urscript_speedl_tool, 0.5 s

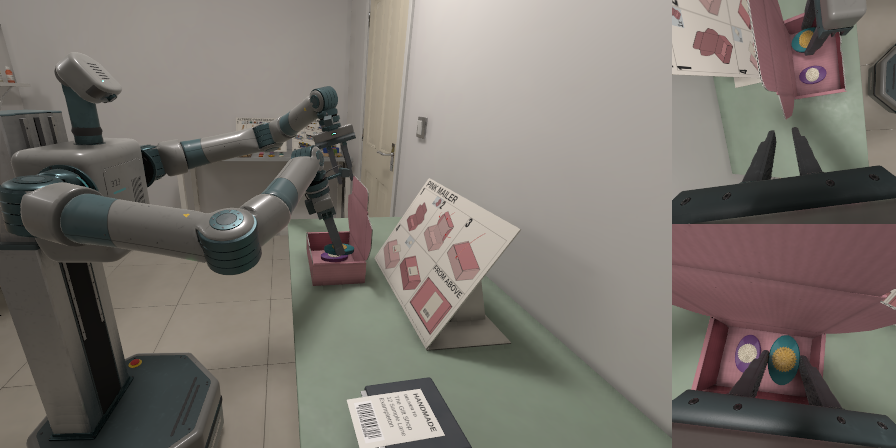R 18 400 889, 34 94 5, 15 0 -99, 56. L 39 254 1111, 30 95 -4, -95 29 -14, 30. Base. Camera 1303, 1 35 94, 100 -3 0

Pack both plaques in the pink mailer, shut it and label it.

speedl(in_tool([-0.030, 0.001, 0.082, 0.00, 0.00, 0.00]), a=5) # right
rq_move(164) # right
speedl(in_tool([0.000, 0.000, 0.000, 0.00, 0.00, 0.00]), a=5) # left
rq_move(195) # left
set_base([0.000, 0.000, 0.000])
